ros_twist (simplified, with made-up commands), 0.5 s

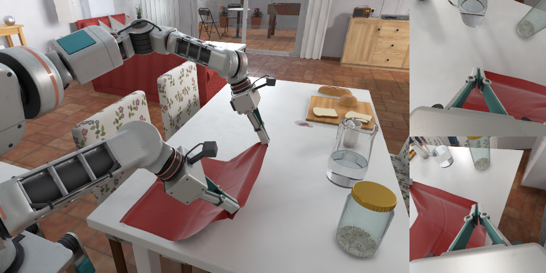R 748 213 895, 55 42 -72, 54 -84 -7, 2. L 758 546 896, 46 3 -89, 7 -100 0, 1. Camera 876 -242 1341, -34 80 -49, 92 38 -1

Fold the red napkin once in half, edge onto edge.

right_twist: {linear: {x: -0.062, y: 0.005, z: 0.220}, angular: {x: 0.08, y: 0.07, z: 0.09}}
right_gripper: {position: 0.000}
left_twist: {linear: {x: -0.070, y: 0.002, z: 0.219}, angular: {x: 0.00, y: -0.05, z: 0.00}}
left_gripper: {position: 0.000}
